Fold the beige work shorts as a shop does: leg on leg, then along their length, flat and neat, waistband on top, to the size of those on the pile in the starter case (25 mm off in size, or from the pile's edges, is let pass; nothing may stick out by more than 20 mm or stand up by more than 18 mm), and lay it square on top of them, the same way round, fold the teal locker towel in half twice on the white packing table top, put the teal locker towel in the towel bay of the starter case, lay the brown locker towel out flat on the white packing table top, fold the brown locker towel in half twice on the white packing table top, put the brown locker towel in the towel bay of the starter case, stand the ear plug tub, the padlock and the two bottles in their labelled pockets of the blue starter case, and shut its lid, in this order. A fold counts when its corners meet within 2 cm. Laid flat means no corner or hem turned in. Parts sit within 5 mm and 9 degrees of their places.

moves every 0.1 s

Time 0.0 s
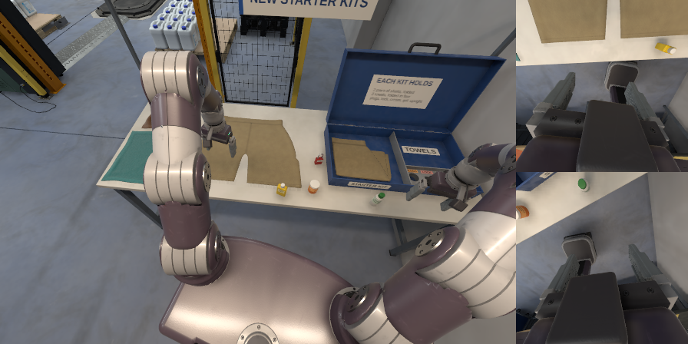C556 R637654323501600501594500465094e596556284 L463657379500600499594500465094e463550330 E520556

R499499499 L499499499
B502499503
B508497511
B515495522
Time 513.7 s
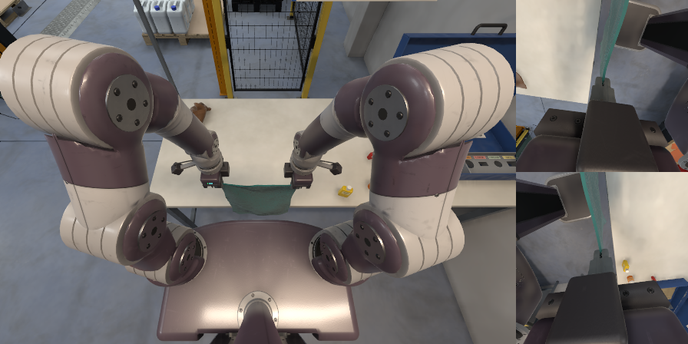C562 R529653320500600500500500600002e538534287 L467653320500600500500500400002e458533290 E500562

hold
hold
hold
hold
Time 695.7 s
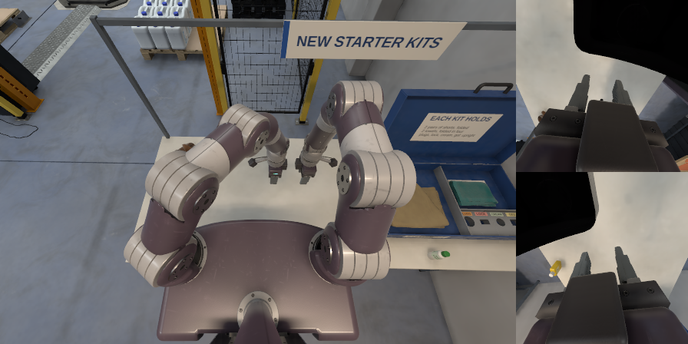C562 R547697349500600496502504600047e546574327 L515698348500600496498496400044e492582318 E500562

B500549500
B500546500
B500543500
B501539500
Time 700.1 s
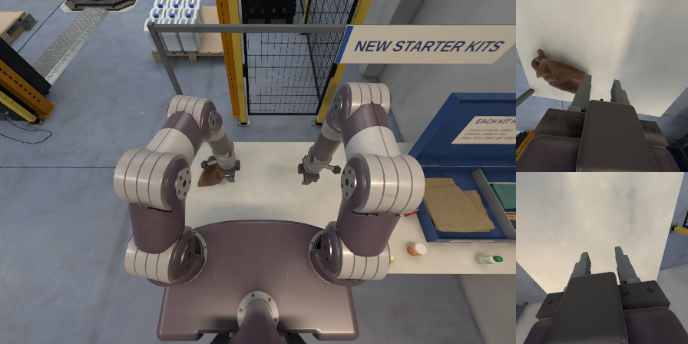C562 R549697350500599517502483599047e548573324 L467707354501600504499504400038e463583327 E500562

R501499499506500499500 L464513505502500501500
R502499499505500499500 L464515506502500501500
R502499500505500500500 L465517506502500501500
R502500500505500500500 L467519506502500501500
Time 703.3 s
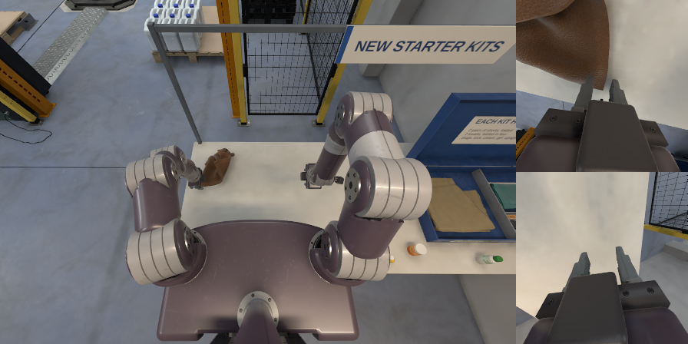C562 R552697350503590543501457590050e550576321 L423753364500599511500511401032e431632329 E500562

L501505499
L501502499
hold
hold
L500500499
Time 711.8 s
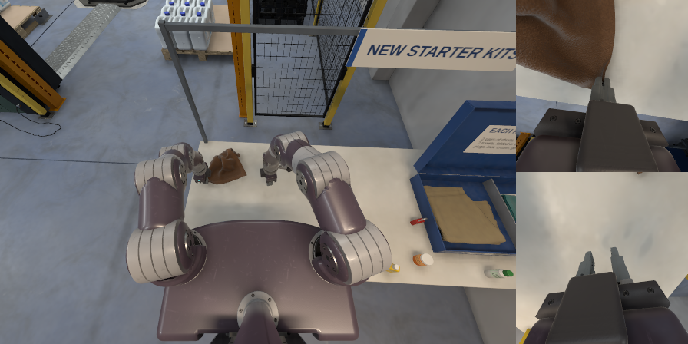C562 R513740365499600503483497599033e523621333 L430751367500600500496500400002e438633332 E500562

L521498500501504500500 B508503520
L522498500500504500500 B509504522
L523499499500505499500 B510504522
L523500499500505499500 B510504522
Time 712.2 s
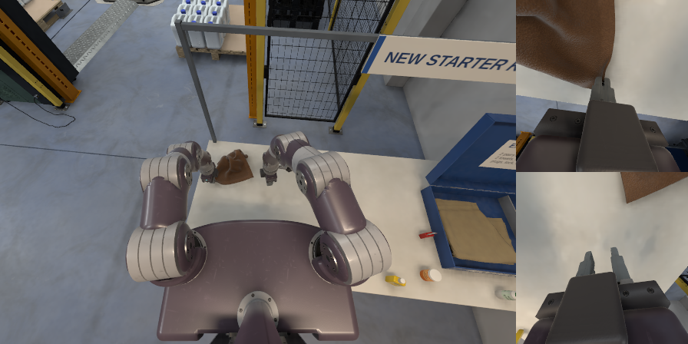C562 R513740366499600503483497599033e523621333 L439750368500600500489500401002e444632333 E500562

L523499499500504500500 B509504522
L523499498500504500500 B509504522
L522498498500505500500 B509504522
L521499498501504500500 B509503521
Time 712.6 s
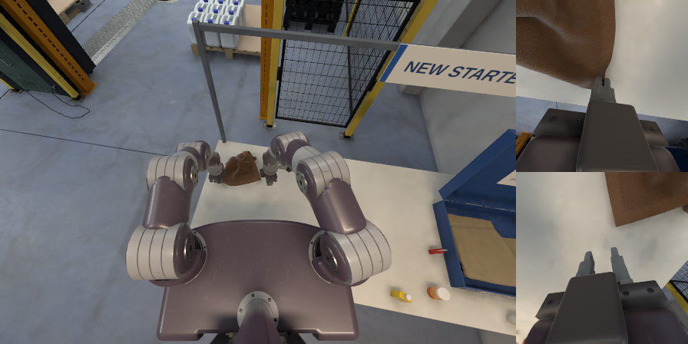C562 R513740365499600503483497599033e522621333 L448751367500600500483500401002e449632333 E500562

L519499498501504499500 B508503519
L517499497500503499500 B507503516
L515499497500503500500 B506503514
L513499497500503500500 B505502512
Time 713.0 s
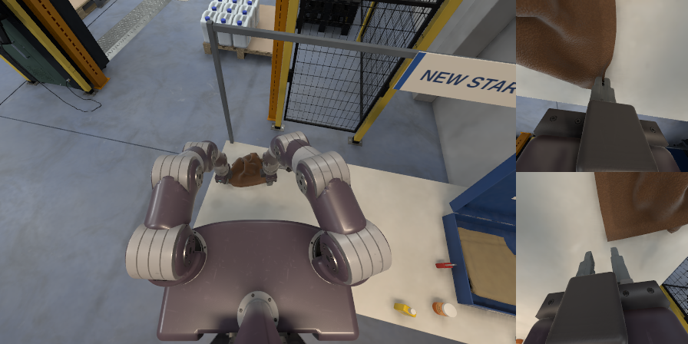C562 R513740365499600503483497599033e523621332 L457751366500600500477500403002e455631332 E500562

L509498497 B504502510
L507498498500501500500 B503501507
L504499499 B502500504
hold
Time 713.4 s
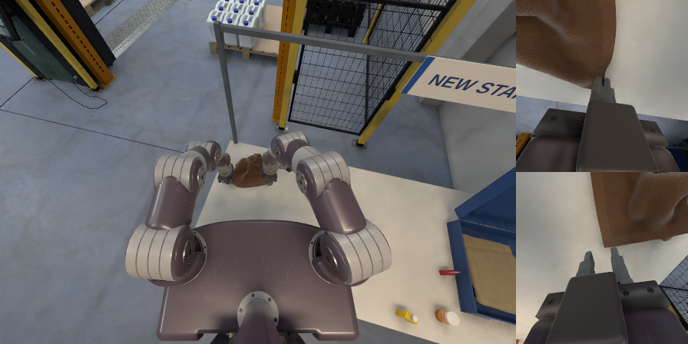C562 R513740365499600503483497599033e523621332 L460750366500600500475500403002e457631333 E500562

hold
hold
hold
R499501500
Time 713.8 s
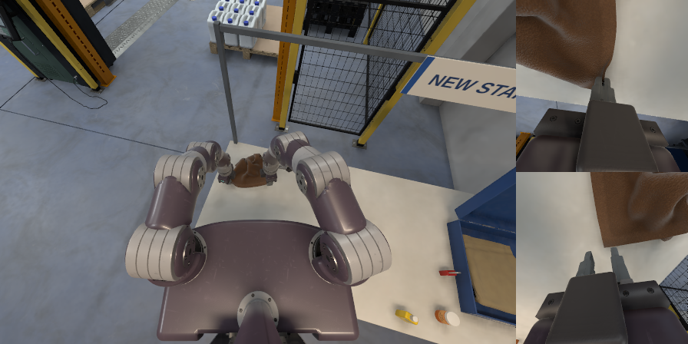C562 R513740365499600503483497599033e523621333 L460750366500600500475500403002e457631333 E500562

R497504501501500500500
R497506502502500500500
R497507502502500500500
R496508503502500501500
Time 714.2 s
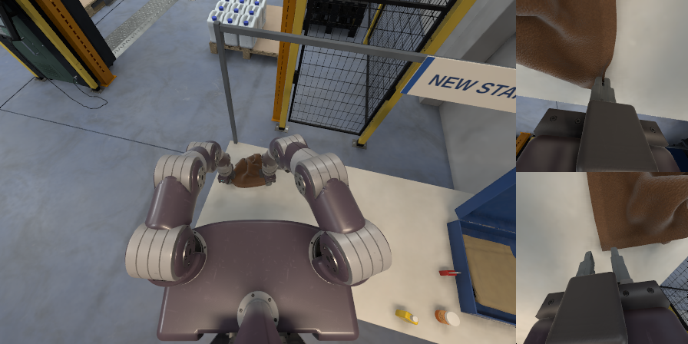C562 R511743367499600505483495598033e522624332 L460750366500600500475500403002e457631333 E500562

R496509502502499501500
R497509502503499500500
R498510501503500500500
R498510500
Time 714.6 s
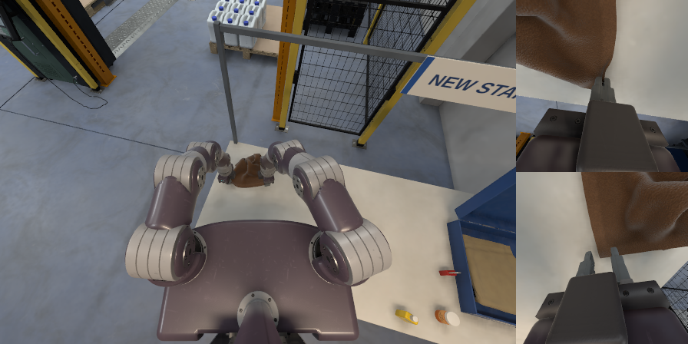C562 R510748368499600508483492598033e522629331 L460750366500600500475500403002e457631333 E500562

R499509499502500501500
R500509499
R501508499501500500500
R500506500
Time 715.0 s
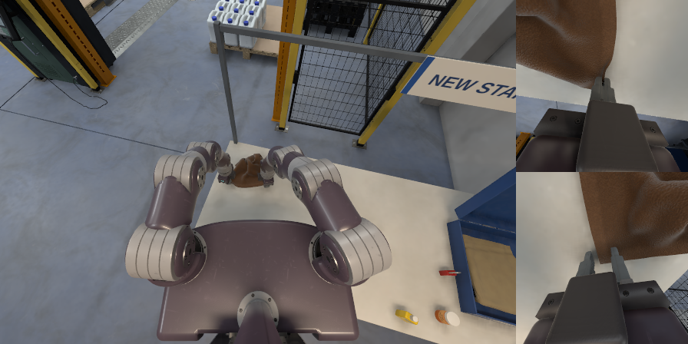C562 R509752368498599510483490598033e522634329 L460750366500600500475500403002e457631333 E500562

R500505499
hold
R501501498500500500494
R501501499
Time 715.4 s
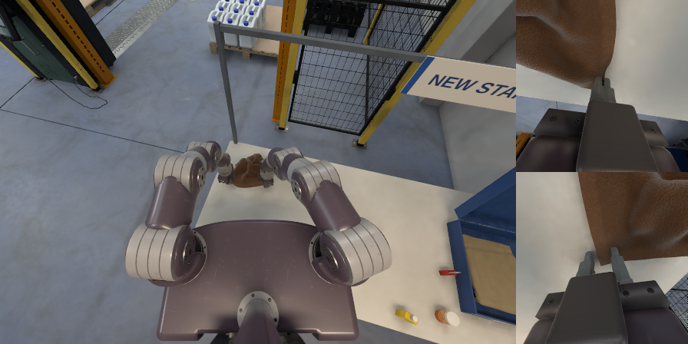C562 R509753368498599510483490598033e522636329 L460750366500600500475500403002e457631333 E500562

R500501501500500500490
R500501502
R500501502
hold
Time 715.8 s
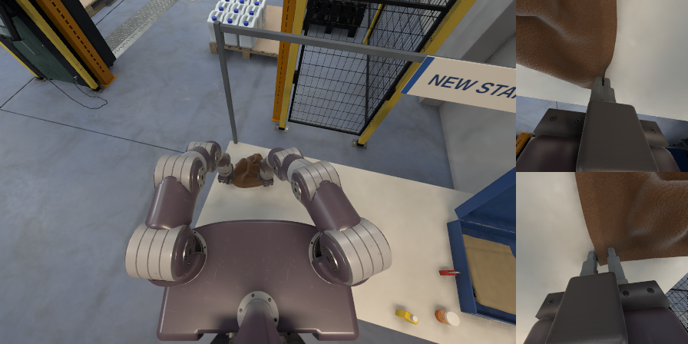C562 R509753369498599510483490598023e522636329 L460750366500600500475500403002e457631333 E500562

hold
hold
R501501499497500499500
R501501499493500499500
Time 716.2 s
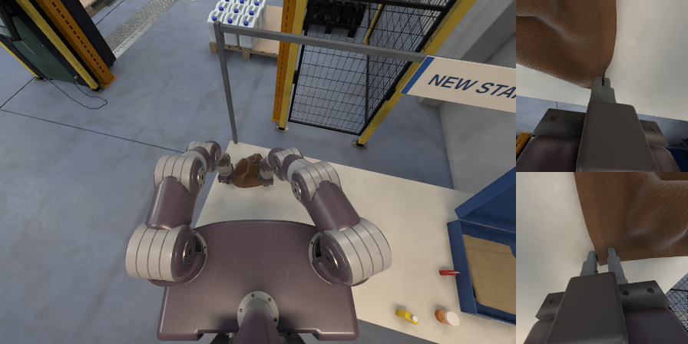C562 R509753369499600508483491598023e522637330 L460750366500600500475500403002e457631333 E500562

R501501499493500499500
R501501498494500499494
R501501499496500499500
R500502499497500499496
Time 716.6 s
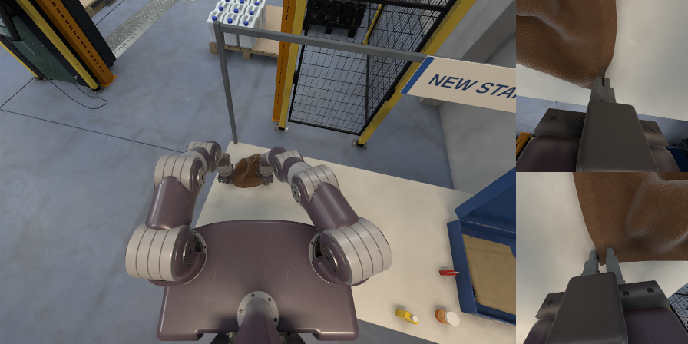C562 R509753370500600500482500598018e523640330 L460750366500600500475500403002e457631333 E500562

R500502500497500499500
R500502500497500500495
R501502501
R501502500499500500497
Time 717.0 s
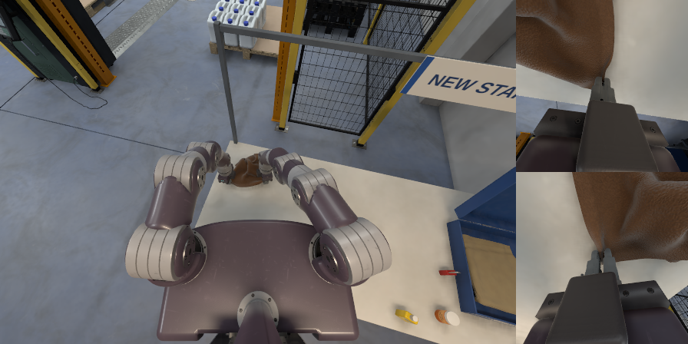C562 R509753371500600497482503598011e523643329 L460750366500600500475500403002e457631333 E500562

R500502501501500500500
R500502500502500500500
R501503500502500500500
R501502500502500501500
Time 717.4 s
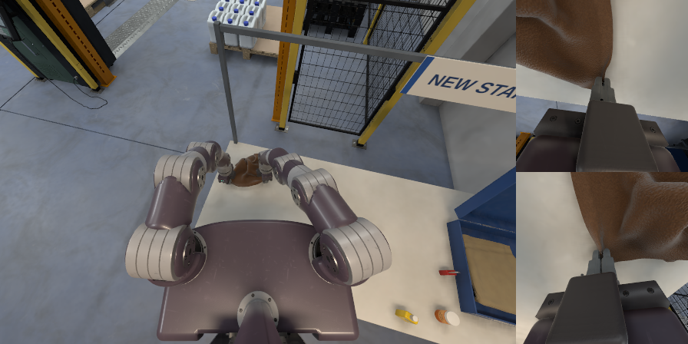C562 R509753372500600499482501598006e523643329 L460750366500600500475500403002e457631333 E500562

hold
hold
hold
hold
hold
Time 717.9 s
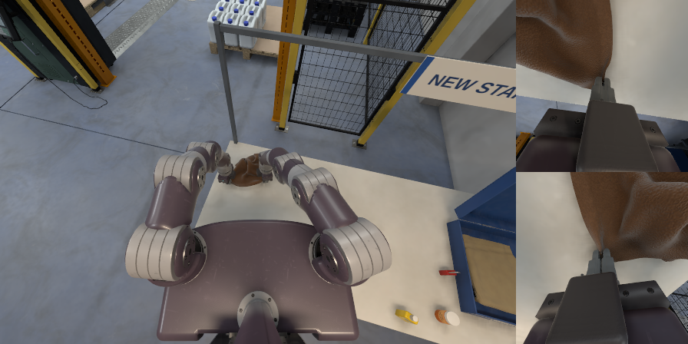C562 R509753372500600500482500598006e523642329 L460750366500600500475500403002e457631333 E500562

R501497498500501500500 L500495499500497500500
R501491498500502500500 L500490499500494500500
R501485497500503500495 L501488499500493500500
R501482496 L501487498500493500500
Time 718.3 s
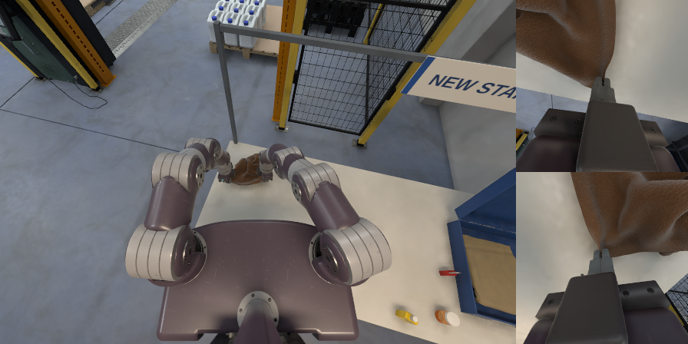C562 R509749371500600500485500599003e523637330 L460747366500600500484500401002e457628333 E500562

R501480496500502499500 L500485497500492500500
R502479496500503499500 L500484498500491500500
R502477496499503500500 L500482498500490500500
R502476496499503500500 L501481498500491500500
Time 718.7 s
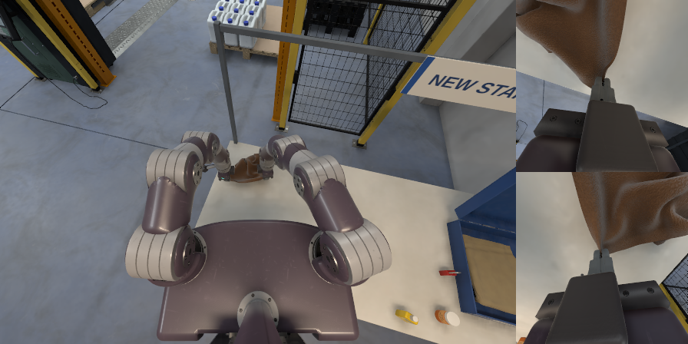C562 R509740370500600500489500599003e522626333 L460739366500600501497501400002e457620334 E500562

R502476495499503500500 L501480497500492500500
R502475494500503500500 L500479497499493500500
R502473494 L500478497499495500500
R502472494499502500500 L501476497500497500500
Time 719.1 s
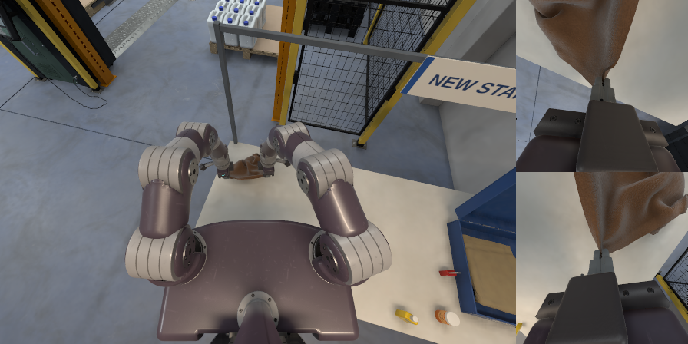C562 R510729368500600501492499600003e522613333 L460730365500600501506501400002e457611334 E500562

R502472494499502500500 L501475495
R503472493 L501473495
R503470492500501500500 L501471494
R503469491499502499500 L502470493
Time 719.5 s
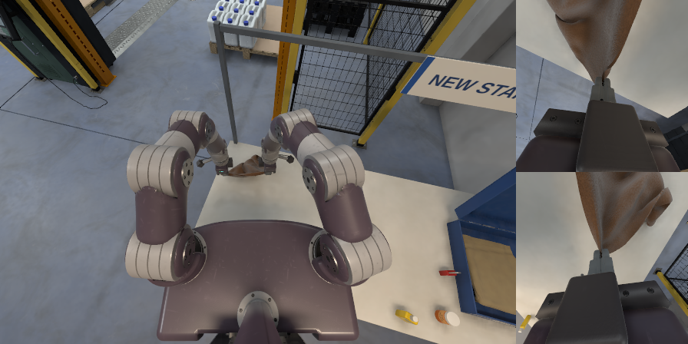C562 R511716365499600501495499600003e522599332 L460718363500600501507501400002e457599332 E500562

R503468491 L502470492499501500500
R504468490499501500500 L502469491
R504468490 L503467491499501500500
R504469489500501500500 L503467490
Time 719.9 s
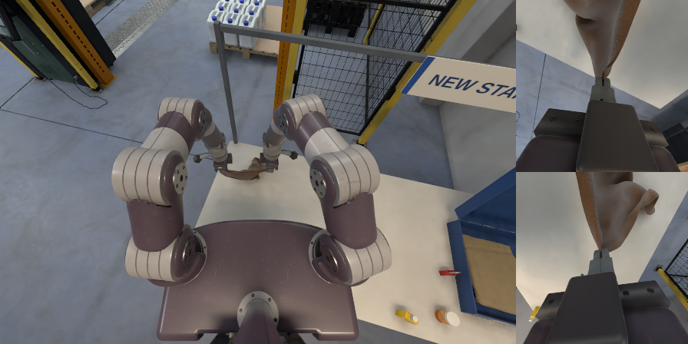C562 R512702361499600501496499600003e523585329 L461704359500600501505501400002e458586329 E500562

R504469488 L503468489500501500500
R504469488499501499500 L503468489500502500500
R505470487 L503468488
R505471487499501500500 L504469488499501501500
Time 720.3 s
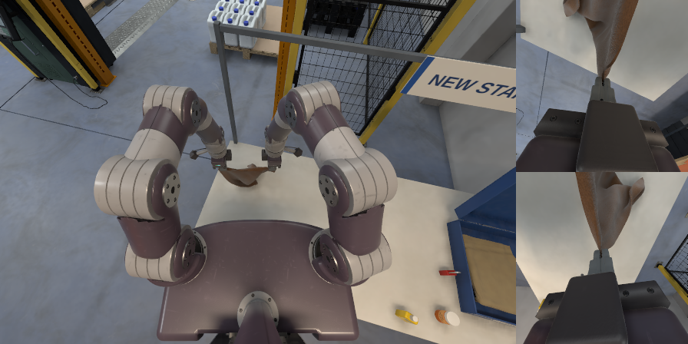C562 R514689356500600500497500600003e525573324 L462691355500600501503501400002e458573323 E500562

R505472486 L504471487499501501500
R505474486 L504473487499501500500
R505475485 L504474486
R506476484500501499500 L504476485
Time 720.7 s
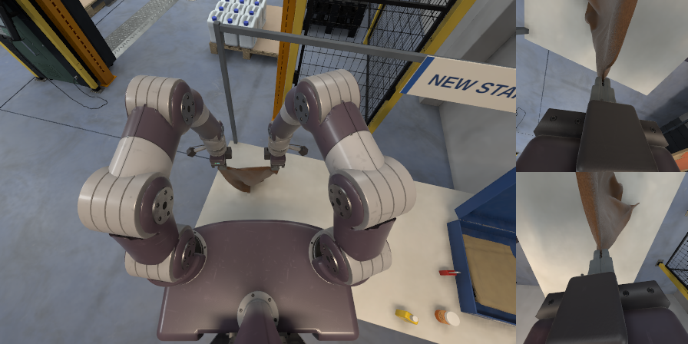C562 R516678350500600500498500600003e527562317 L464679350500600501502501400002e459562315 E500562

R506477483 L505477484500501500500
R507478482499501500500 L506478483
R507479481499501500500 L506479482
R507480481 L506480482
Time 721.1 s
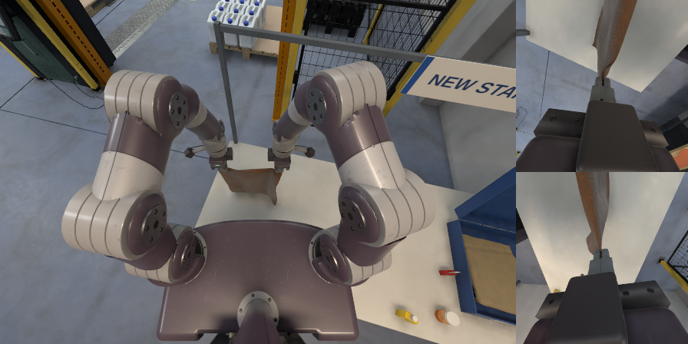C562 R518669343500600501499499600003e530553309 L467670343501600501501501400002e459554307 E500562

R508481481 L506481481499501501500
R508482481 L506482481
R507483481 L507483481
R507485481499501499500 L506484481
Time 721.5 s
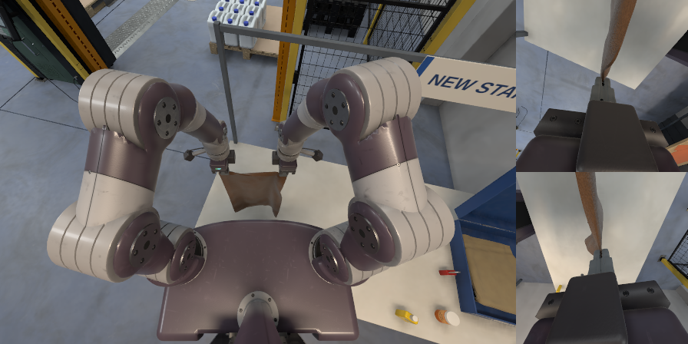C562 R521661335500600500499500600003e533546300 L470662335500600501500501400002e460547298 E500562

R507486482 L506486482
R507487483 L506487482
R506488484 L505488483499501500500
R506489485 L505490485
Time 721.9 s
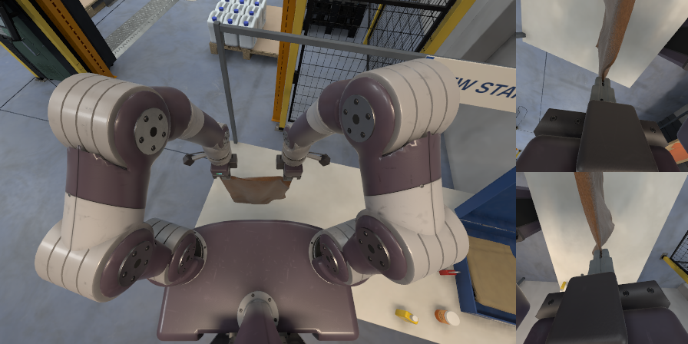C562 R524656328500600500500500600003e536541292 L472657328500600501500501400002e459543290 E500562

R505491486 L505491486
R505492488 L504492488
R503495493500501500500 L502495493
hold
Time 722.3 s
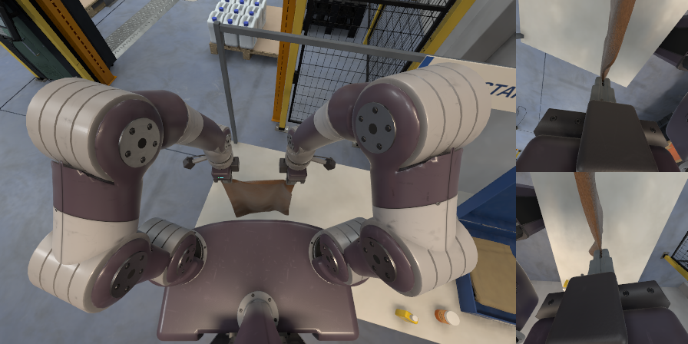C562 R525653324500600500501500600003e538538287 L473654324500600500500500400002e459541285 E500562

L499500500
hold
hold
hold
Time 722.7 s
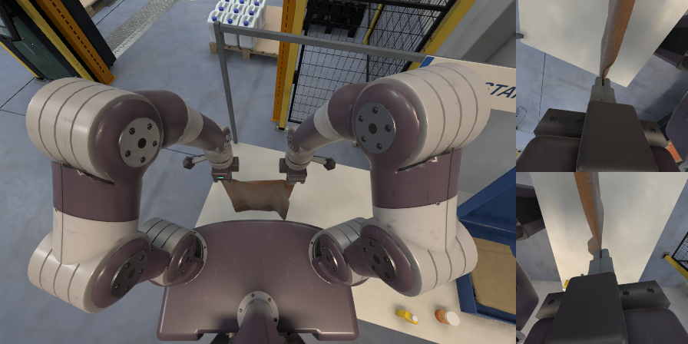C562 R525653324500600500501500600003e538538287 L473654324500600500500500400002e459541285 E500562

hold
hold
hold
hold
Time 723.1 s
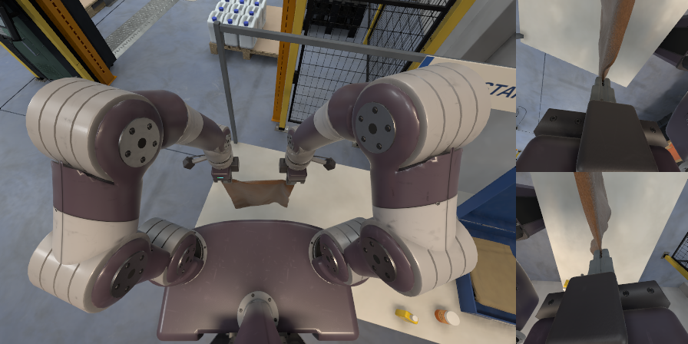C562 R525653324500600500501500600003e538538287 L473654324500600500500500400002e459541285 E500562

hold
hold
hold
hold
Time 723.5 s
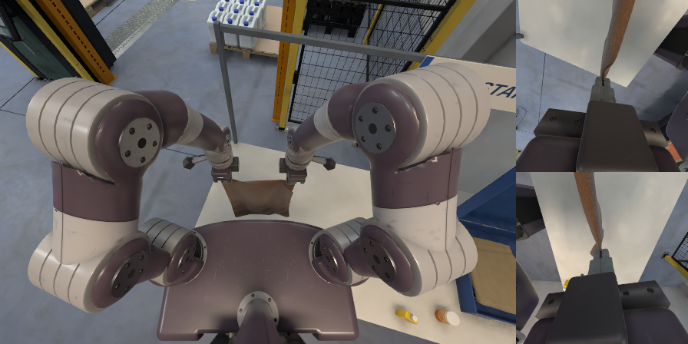C562 R525653324500600500501500600003e538538287 L473654324500600500500500400002e459541285 E500562

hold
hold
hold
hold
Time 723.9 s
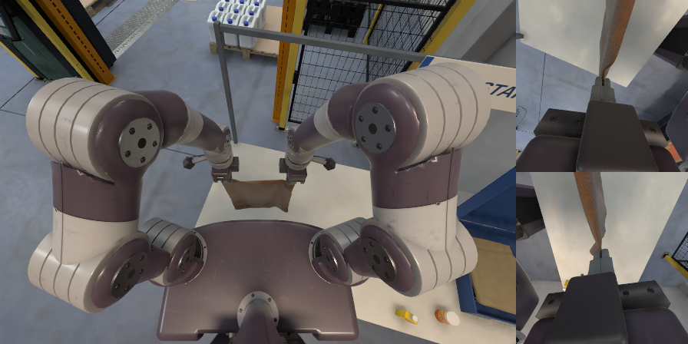C562 R525653324500600500501500600003e538538287 L473654324500600500500500400002e459541285 E500562

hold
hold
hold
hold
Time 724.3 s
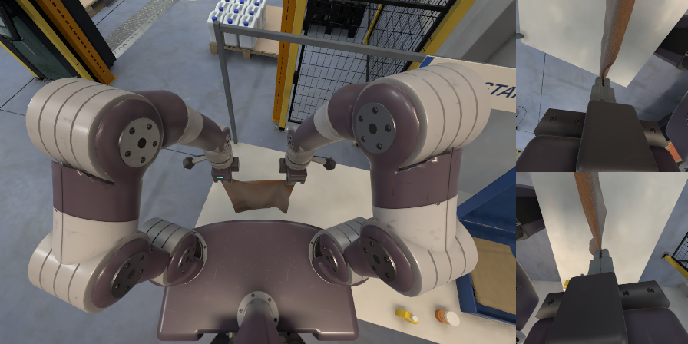C562 R525653324500600500501500600003e538538287 L473654324500600500500500400002e459541285 E500562

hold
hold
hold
B496499498
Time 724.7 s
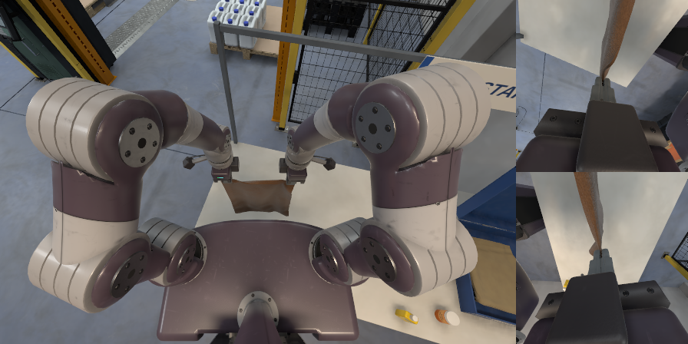C562 R525653324500600500501500600003e538538287 L473654324500600500500500400002e459541285 E500562

B487498495
B476496491
B466495487
B458493483
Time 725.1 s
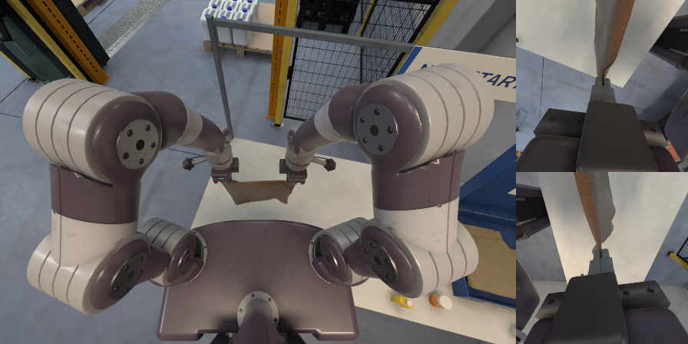C562 R525654322500600500501500600003e537538287 L473654323500600500500500400002e458540284 E500562

B451492480
B444491478
L500500501 B439491476
B436491474
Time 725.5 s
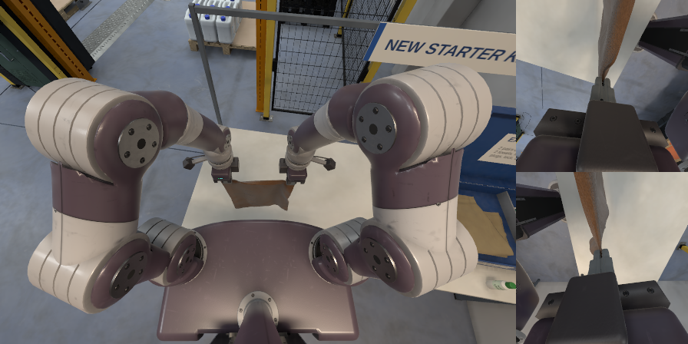C562 R525654323500600500501500600003e536538290 L473654324500600500500500400002e457540287 E500562

B434490473
B434490474
B435490474
R500499500 B438491475
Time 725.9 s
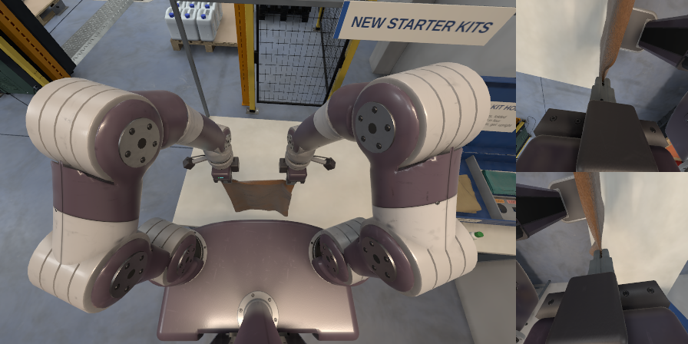C562 R525653324500600500501500600003e536538292 L473654324500600500500500400002e457541289 E500562

B443491477
B449492480
B457493483
B465495486
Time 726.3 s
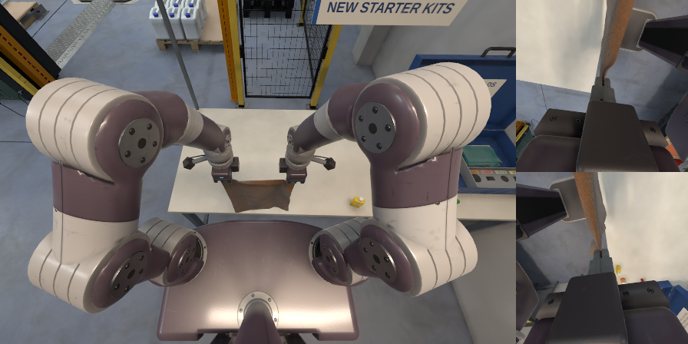C561 R525653324500600500501500600003e537538291 L473654325500600501500501400002e458541288 E500562

B474496490
B484497494
hold
hold
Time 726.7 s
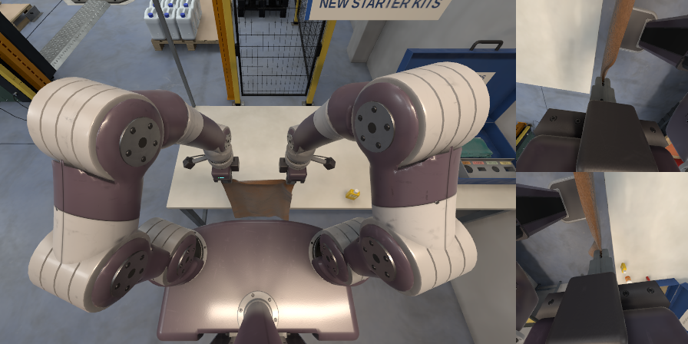C561 R525653325500600500501500600003e537539289 L473654325500600500500500400002e459541287 E500562

hold
hold
hold
hold
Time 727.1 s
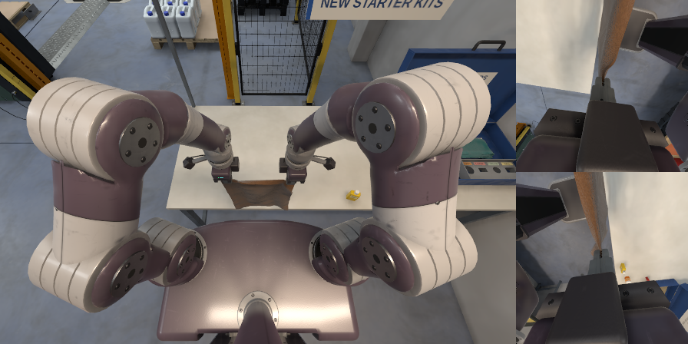C562 R525653324500600500501500600003e538538287 L473654324500600500500500400002e459541285 E500562

hold
hold
hold
L500500500500500500500
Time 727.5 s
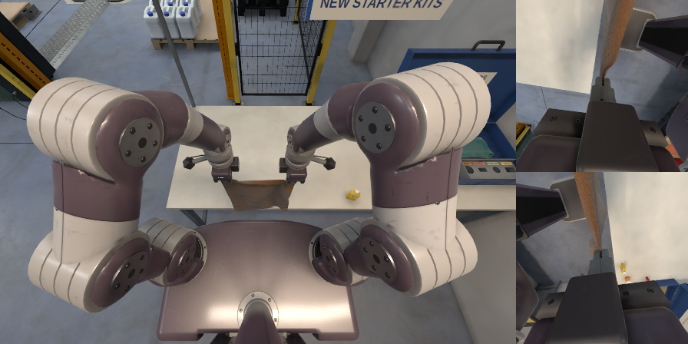C562 R525653324500600500501500600003e538538287 L473654324500600500500500400002e459541285 E500562

hold
hold
hold
hold
